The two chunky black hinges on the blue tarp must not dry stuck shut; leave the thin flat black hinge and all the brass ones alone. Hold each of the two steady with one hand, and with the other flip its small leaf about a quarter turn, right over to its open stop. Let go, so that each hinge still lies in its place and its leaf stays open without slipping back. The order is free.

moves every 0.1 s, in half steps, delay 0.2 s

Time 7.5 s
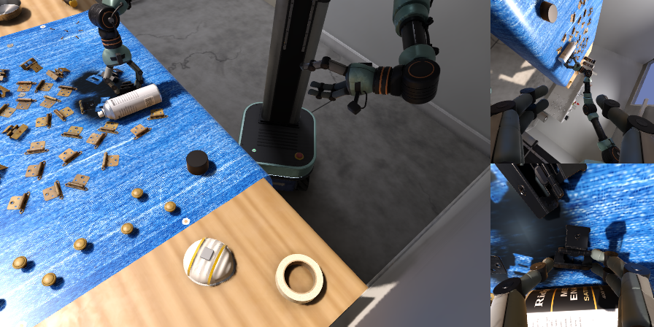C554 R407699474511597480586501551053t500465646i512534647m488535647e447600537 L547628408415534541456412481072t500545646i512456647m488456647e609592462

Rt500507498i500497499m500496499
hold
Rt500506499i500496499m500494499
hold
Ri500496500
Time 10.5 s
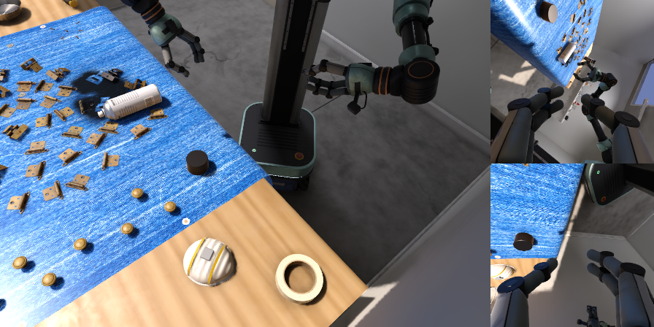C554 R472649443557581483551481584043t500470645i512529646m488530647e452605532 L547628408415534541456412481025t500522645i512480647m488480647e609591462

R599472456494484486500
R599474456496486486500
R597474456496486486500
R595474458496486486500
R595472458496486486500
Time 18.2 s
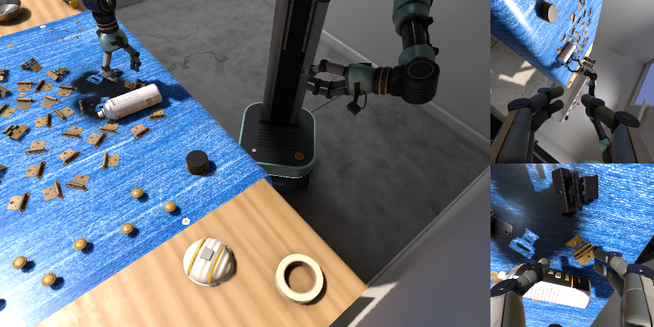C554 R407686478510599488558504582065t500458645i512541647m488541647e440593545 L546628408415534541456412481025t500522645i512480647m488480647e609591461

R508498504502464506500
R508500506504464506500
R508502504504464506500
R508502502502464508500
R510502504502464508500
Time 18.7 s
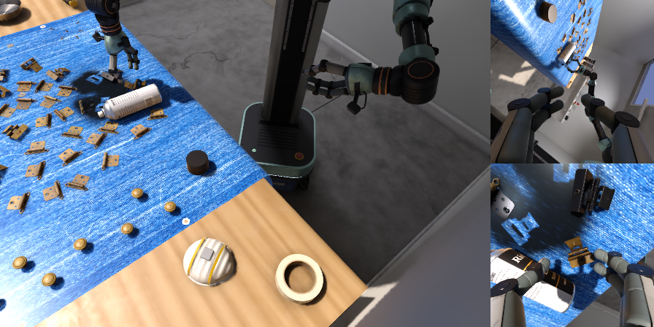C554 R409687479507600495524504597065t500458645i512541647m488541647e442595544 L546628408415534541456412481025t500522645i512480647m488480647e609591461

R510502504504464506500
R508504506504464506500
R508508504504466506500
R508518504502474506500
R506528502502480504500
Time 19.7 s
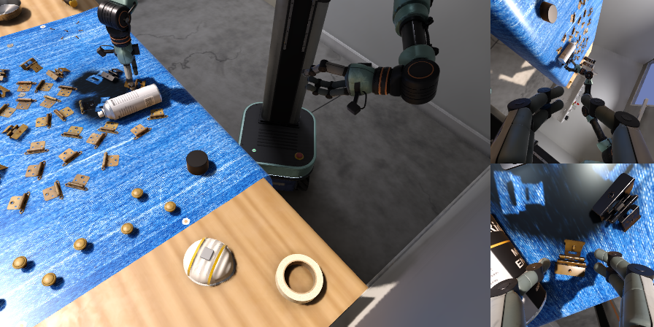C554 R411697480500600500478500598066t500458645i512541647m488541647e449602540 L546628408415534541456412481025t500522645i512480647m488480647e609591461

R502500502
hold
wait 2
R502498502
R500502502
R500504500
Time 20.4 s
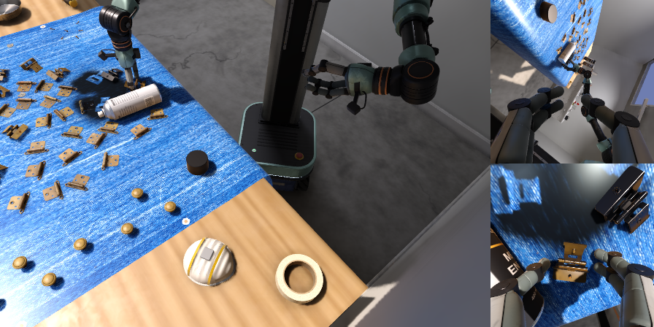C554 R411699480500600500479500598066t500458645i512541647m488541647e449603539 L546628408415534541456412481025t500522645i512480647m488480647e609591462

R500504500
hold
hold
hold
hold
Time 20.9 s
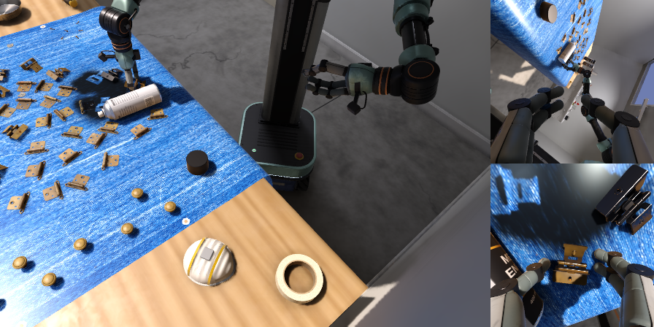C554 R411700479500600500479500598066t500458645i512541647m488541647e450603538 L547628408415534541456412481025t500522645i512480647m488480647e609591461

hold
Rt500503500i500498500m500498500
R502498502t500506500i500495500m500495500
Rt500507500i500493500m500493500
Rt500512500i500488500m500488500
Rt500512500i500488500m500488500
R502498500500500500500t500511500i500488500m500488500
Rt500502500i500495500m500499500
Rt500499500i500495500
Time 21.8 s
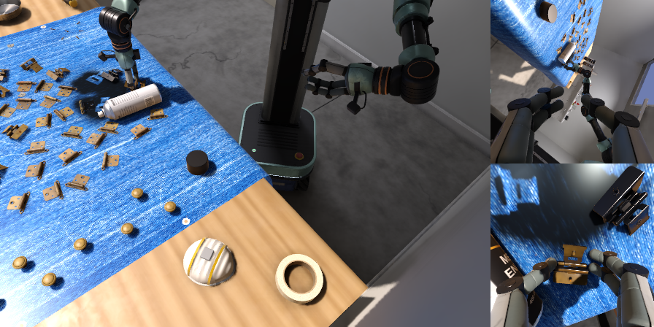C554 R411700480500600500479500598042t500471646i512530647m488531647e450603538 L546628408415534541456412481025t500522645i512480647m488480647e609591461

Rt500505498i500498499m500496499
Rt500509498i500495499m500493499
Rt500510498m500493499
hold
hold
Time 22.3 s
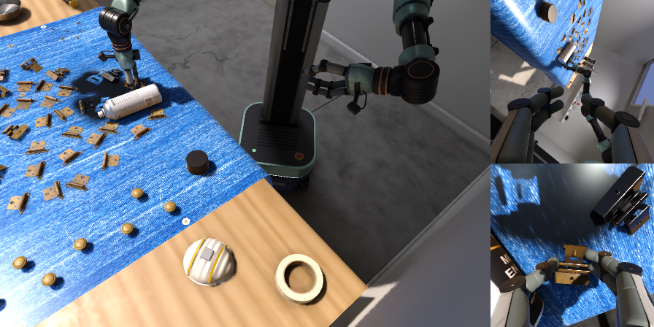C554 R411700480500600500479500598039t500473646i512527647m488531647e450603538 L546628408415534541456412481025t500522645i512480647m488480647e609591461

R502494502i500495499
R502488502
R502480502
R502476502
R502476502
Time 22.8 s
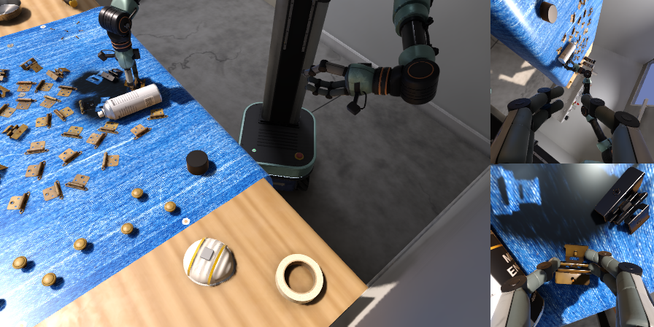C554 R411698479500600500479500598039t500473646i512527647m488531647e449603539 L546628408415534541456412481025t500522645i512480647m488480647e609591461

R502478502
hold
hold
hold
hold
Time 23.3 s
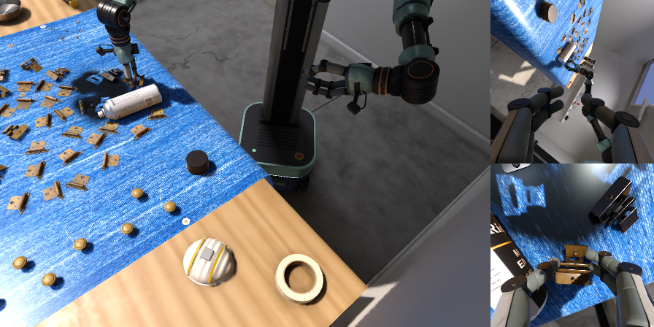C554 R411694480500600500479500598039t500473646i512527647m488531647e447601542 L546628408415534541456412481025t500522645i512480647m488480647e609591461

hold
R502486502 L504502502500500496500
R502474502 L508508502500500490500
R500458502 L510512502500500484500
R502444500500502498500 L512516502500500480500
R506426498502504494500 L514522502501500474500
R514412494504506492500 L516526500501502470500
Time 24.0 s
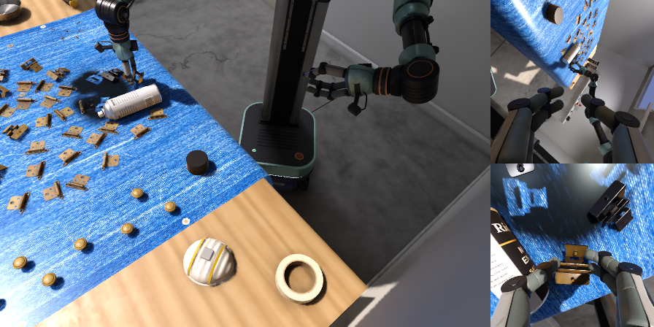C554 R411690479500600500479500598039t500473646i512527647m488531647e445599544 L547630408417539541450415480025t500522645i512480647m488480647e609591461

R530408485504506490500 L514526500503502470500
R551410475504508488500 L514524500501502472500
R573428466504510486500 L512520502501500476500
R587446458504510486500 L510512502498502484500
R595466452504508486500 L508506502490510498500
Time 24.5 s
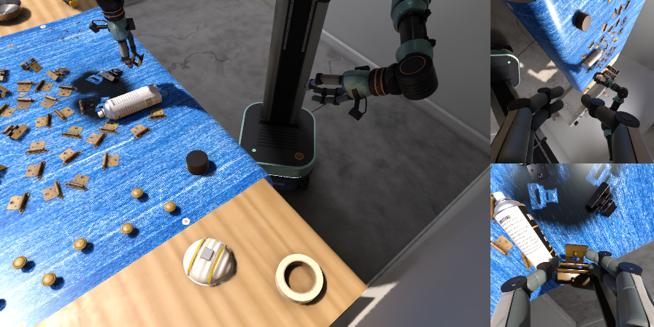C554 R417669476507600503484498599038t500473646i512527647m488531647e436587547 L551637408430558542431431480025t500522645i512480647m488480647e606588460

R597480450504508486500 L504500502478520510500
R601486448504510486500 L502498504466534521500
R599486448504510486500 L502498504455544529500
R599486450502508486500 L504498502451548533500
R599486450502508484500 L504498504449550535500
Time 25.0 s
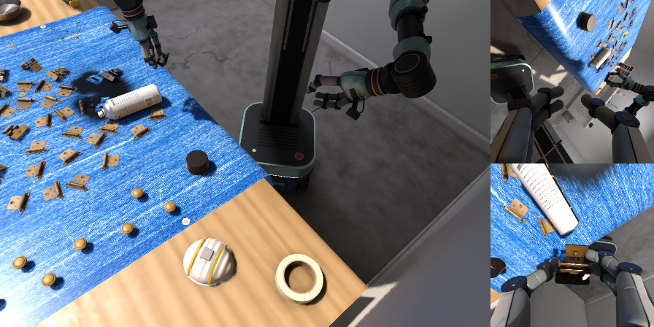C554 R444660462521598506493495600038t500473646i512527647m488531647e447601536 L552640407435563543432427506025t500522645i512480647m488480647e605587459

R601486450502510484500 L502496504447550535500
R601486450502510484500 L502498504447550535500
R599486450502510486500 L502498504449550533500
R597486450502510484500 L504496504449550533500
R597486452502508484500 L502496504449548533500
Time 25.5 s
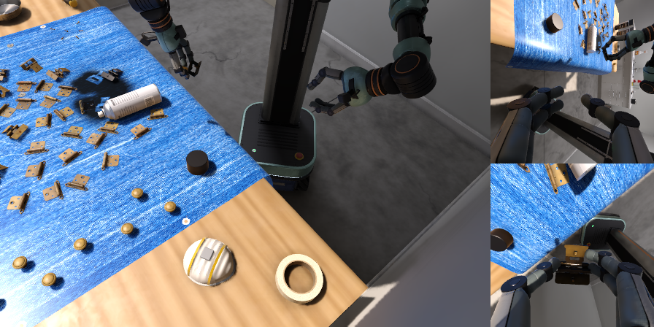C554 R470657448535594506500493600038t500473646i512527647m488531647e464611522 L552640407435563542472428564025t500522645i512480647m488480647e605587460

R597486452502508484500 L502498504449548533500
R599486450502508484500 L502496504449550533500
R597486450502508484500 L502498504449550533500
R599486450504508486500 L502496504449550535500
R597486450506506488500 L502498504449550533500
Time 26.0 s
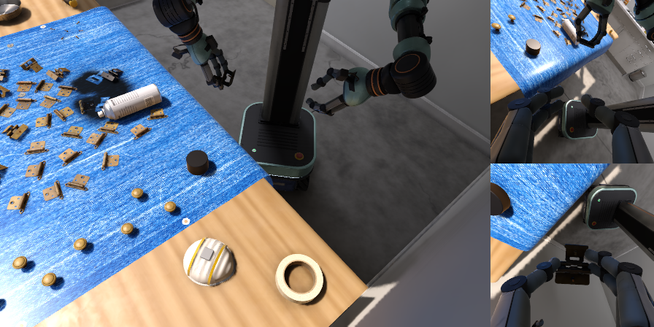C554 R493654436547588506506490599038t500473646i512527647m488531647e478614511 L552640407435563542519460590025t500522645i512480647m488480647e605588460

R599486450512502490500 L502498504449550533500
R597486450516498492500 L502496504449550533500
R591486452520494498500 L502496504449550535500
R579488458524492503500 L502498504449548533500
R563490467522492504500 L502498504449548533500
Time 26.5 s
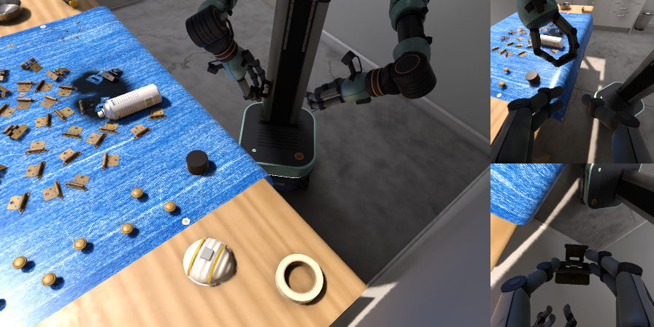C554 R522651421556582514507478597038t500473646i512527647m488531647e499606490 L552640407435563542566519572025t500522645i512480647m488480647e605587460

R544492479518492504500 L500496506449548533500
R524494491512494504500 L500496506459540527500
R512494496508496502500 L500496506472530519500
R510496498504498502500 L500496504484516510500
R508496498504498502500 L500496504
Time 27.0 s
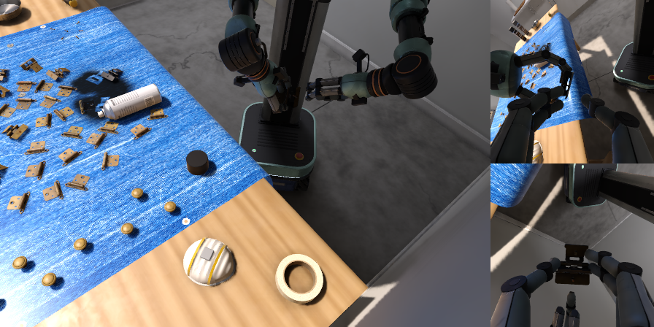C554 R534649414552580532502462593038t500473646i512527647m488531647e505590474 L552640407435563543575560526025t500522645i512480647m488480647e605588460

hold
hold
R500498506
hold
hold
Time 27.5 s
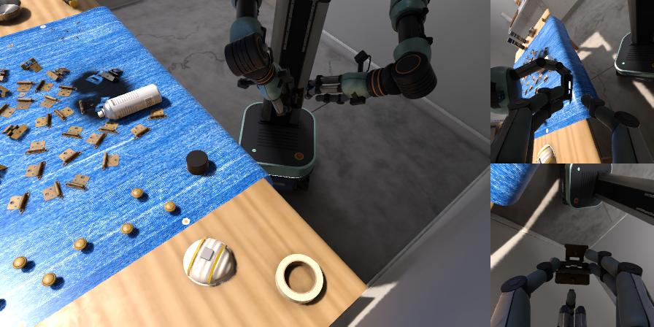C554 R536649413551579534501460592038t500473646i512527647m488531647e505587472 L552640407435563542575563520025t500522645i512480647m488480647e605588460

hold
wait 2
R500498506
R498498508
hold
hold
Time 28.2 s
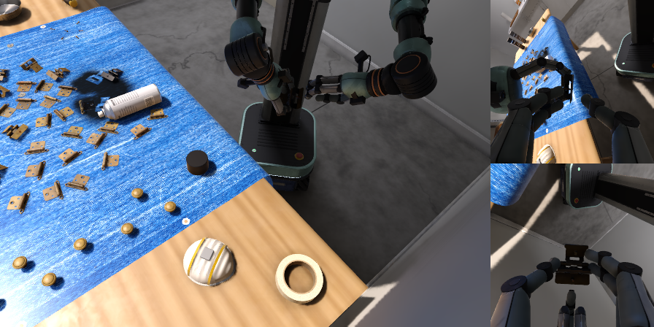C554 R536649413551579534501460592038t500473646i512527647m488531647e505587472 L552640407435563542575563520025t500522645i512480647m488480647e605588460

hold
L490510512498502498500t500499500i500501500m500501500
L478520520t500494499i500504499m500504499
L469526523498502498500t500497500i500503500m500503500
L472524521t500493498i500506499m500506499
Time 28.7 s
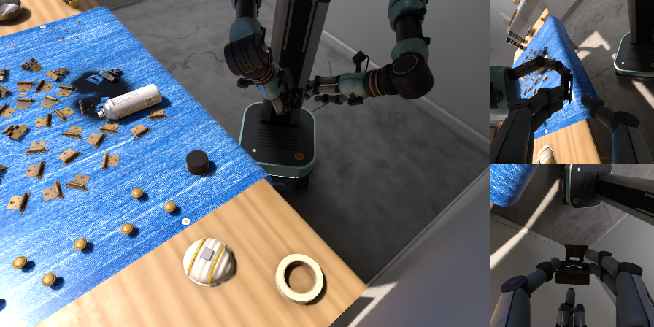C554 R535649413551579534501460592038t500473646i512527647m488531647e505587472 L550642409436564543576563519023t500520645i512481647m488481647e604589461

L478520520t500484494i500513496m500513496
L486514516t500498499i500502499m500502499
L494506510t500490496i500508497m500508497
Lt500507504i500495503m500495503
Li500496502m500496502
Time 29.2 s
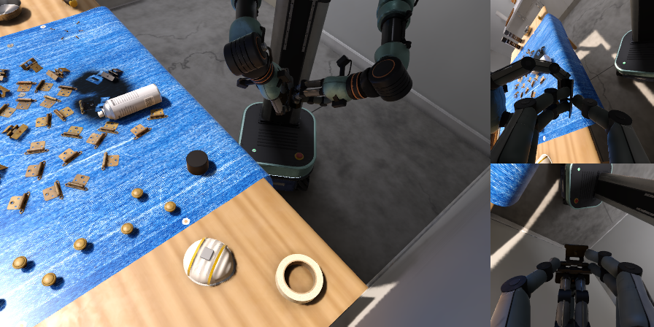C554 R535649413551579534501460592038t500473646i512527647m488531647e505587472 L545648412437565543576562519004t500510642i512489644m488489644e601590463

Lt500503503i500499502m500499502
Lt500497501i500503501m500503501
hold
Lt500496500i500505500m500505500
Lt500495500i500506500m500506500
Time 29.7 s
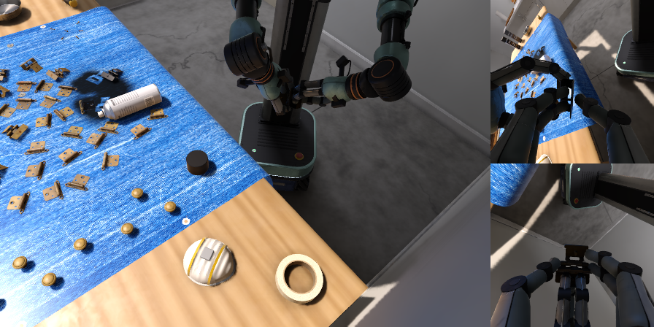C554 R535649413551579534501460592039t500473646i512527647m488531647e505587472 L545647412437565543576562519006t500511645i512488647m488488647e601590462

Lt500495500i500506500m500506500
Lt500495498i500504498m500504498
Lt500483490i500513493m500513493
Lt500473482i500521488m500521488
R500494504 Lt500471479i500523486m500523486
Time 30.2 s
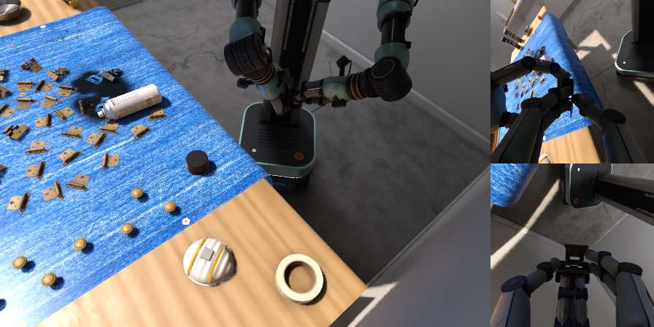C554 R535649414550579534501460592038t500473646i512526647m488531647e505587472 L545647412437565542576562519000t500507645i512493646m488493646e601590462

Lt500471480i500524486m500524486
Lt500472481i500524487m500524487
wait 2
Rt500504499i500498499m500496499
Rt500499500i500499500m500499500
Rt500498500i500502500m500502500
Rt500497500i500503500m500503500
Rt500497500i500505500m500504500
